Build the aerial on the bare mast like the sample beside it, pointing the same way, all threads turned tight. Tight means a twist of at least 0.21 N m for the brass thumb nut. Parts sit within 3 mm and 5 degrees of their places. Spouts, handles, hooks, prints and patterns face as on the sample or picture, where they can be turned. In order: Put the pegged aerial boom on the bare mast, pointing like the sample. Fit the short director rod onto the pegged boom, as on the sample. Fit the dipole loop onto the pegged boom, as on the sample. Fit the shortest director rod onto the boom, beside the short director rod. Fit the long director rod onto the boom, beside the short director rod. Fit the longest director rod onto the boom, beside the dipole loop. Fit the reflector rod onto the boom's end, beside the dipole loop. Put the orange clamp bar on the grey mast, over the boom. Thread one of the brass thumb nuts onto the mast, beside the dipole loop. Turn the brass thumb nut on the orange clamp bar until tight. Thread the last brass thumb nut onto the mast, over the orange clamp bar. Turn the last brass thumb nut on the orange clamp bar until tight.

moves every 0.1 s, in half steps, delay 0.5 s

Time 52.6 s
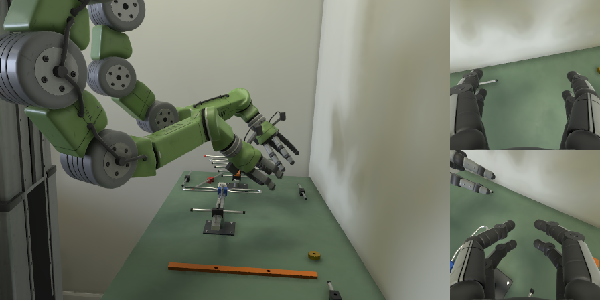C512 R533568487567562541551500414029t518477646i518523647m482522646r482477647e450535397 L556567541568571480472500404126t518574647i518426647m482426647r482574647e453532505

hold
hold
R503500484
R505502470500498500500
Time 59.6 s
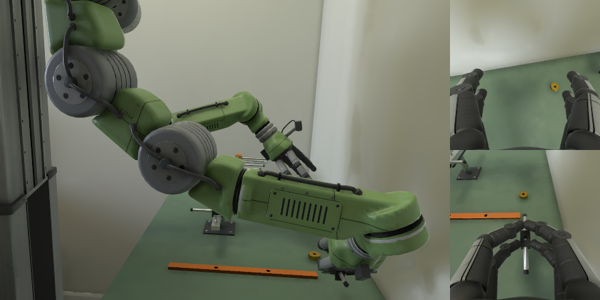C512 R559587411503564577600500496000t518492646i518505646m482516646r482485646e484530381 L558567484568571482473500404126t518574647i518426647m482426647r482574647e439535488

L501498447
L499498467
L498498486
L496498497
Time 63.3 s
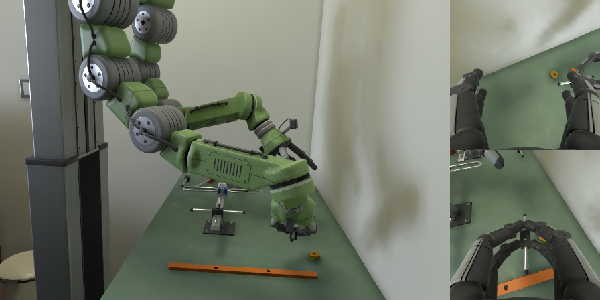C512 R545587457523564573595500469000t518492646i518505646m482516646r482485646e464530447 L555567496561571463448500414126t518574647i518426647m482426647r482574647e452534558

B501545479
R498500498 B500538482
B500532485
B500525488
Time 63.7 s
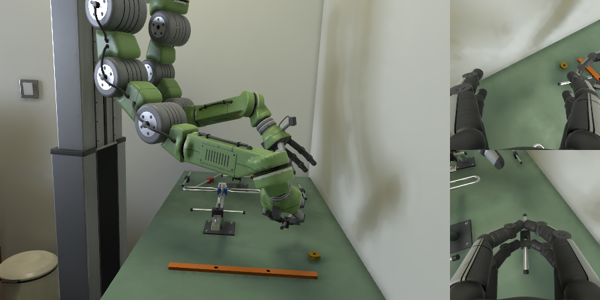C512 R543587473530564571592500461000t518492646i518505646m482516646r482485646e462530470 L557567511557571458441500420126t518574647i518426647m482426647r482574647e459534582

B501518491
B500511495
hold
hold
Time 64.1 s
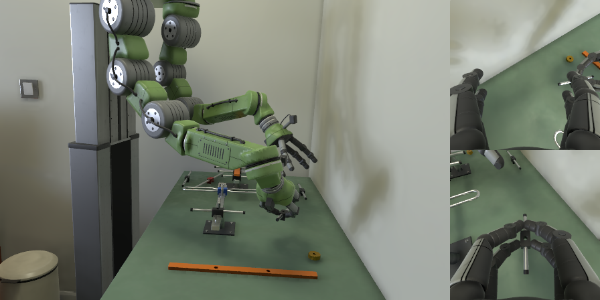C512 R543587485534564568589500455000t518492646i518505646m482516646r482485646e462530487 L559567522554571454436500424126t518574647i518426647m482426647r482574647e466534598

hold
hold
hold
hold
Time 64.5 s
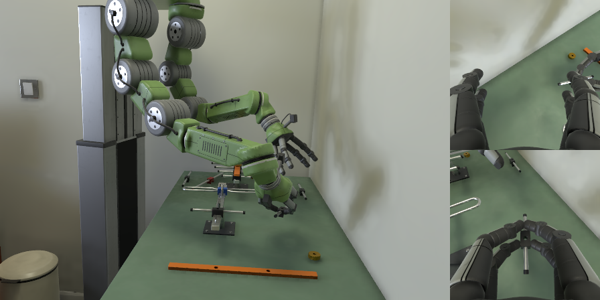C512 R543587489536564567588500453000t518492646i518505646m482516646r482485646e462530494 L560567526553571453433500425126t518574647i518426647m482426647r482574647e470534605

hold
Ri500497499
hold
R490496498
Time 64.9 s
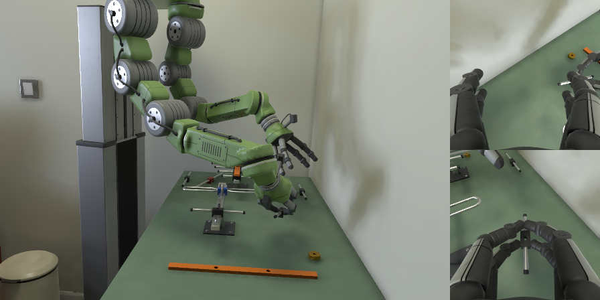C512 R543587489536564568588500453000t518492646i518505646m482516646r482485646e462530494 L560567525553571453433500425126t518574647i518426647m482426647r482574647e469534605

R479494494
R458486487
R439478479
R423468473
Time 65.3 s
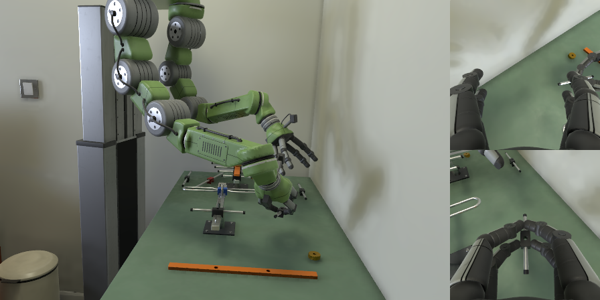C512 R543587489536564568588500453000t518492646i518506646m482516646r482485646e462530494 L560567526553571453433500425126t518574647i518426647m482426647r482574647e469534605

R414460469
R414458469500508500500
R420460472500520500500
R434470481502528500500
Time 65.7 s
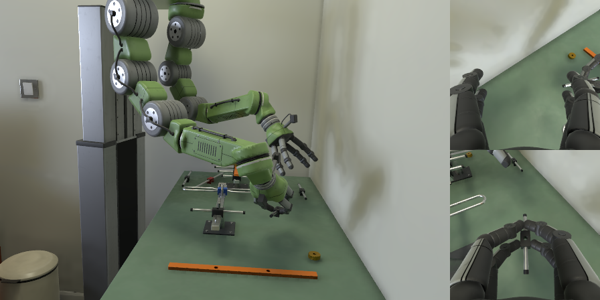C512 R537585486536564567588500452000t518493646i518506646m482516646r482485646e456531496 L560567525553571453433500425126t518574647i518426647m482426647r482574647e469534606

R448476485502534502500
R455480488502536502500
R457482489500534500500
R457482489500534500500
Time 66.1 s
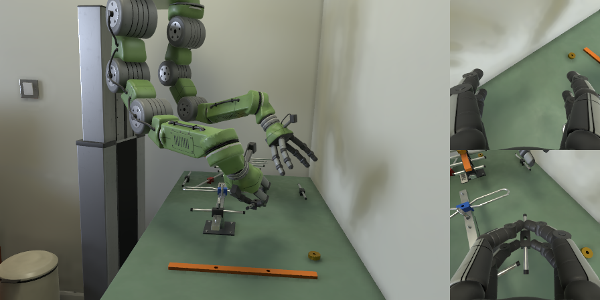C512 R521578480539564566586499450000t518493646i518506646m482516646r482485646e448530499 L560567525553571453433500425126t518574647i518426647m482426647r482574647e469534606

R457484489500536500500
R457486489500536500500
R457488491500534500500
R457488489500536500500
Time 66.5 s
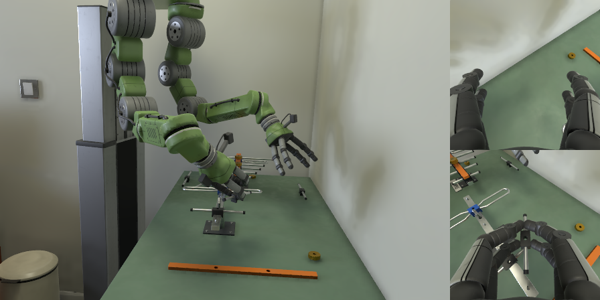C512 R508572475555564553569500428000t518493646i518506646m482516646r482485646e436529511 L560567526553571453433500425126t518574647i518426647m482426647r482574647e470534605

R457490489500536500500
R455496488500536500500
R455500488500536500500
R455504488500536500500e506502550 Le500498500
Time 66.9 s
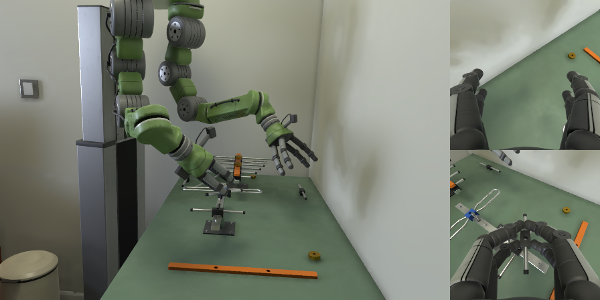C512 R501569472566564539550500414000t518493646i518506646m482516646r482485646e432529520 L560567526553571453433500425126t518574647i518426647m482426647r482574647e470534605

R456508486500534500500e510508546 Le500496500
R456518486500532500500e516510539 Le500496500
R456526486500528500500
R463526490500518500500
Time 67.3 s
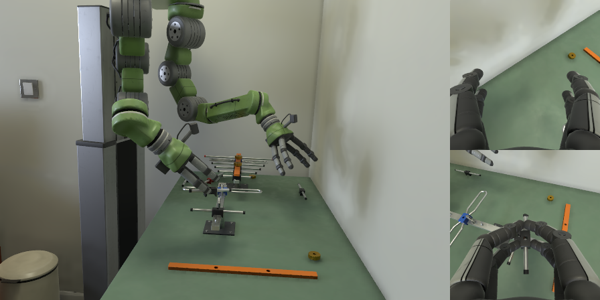C512 R492567469574564520525500403000t518493646i518506646m482516646r482485646e430528532 L560567526553571453433500425126t518574647i518426647m482426647r482574647e470534605

R475522494500508500500
R489514496
hold
R498500502
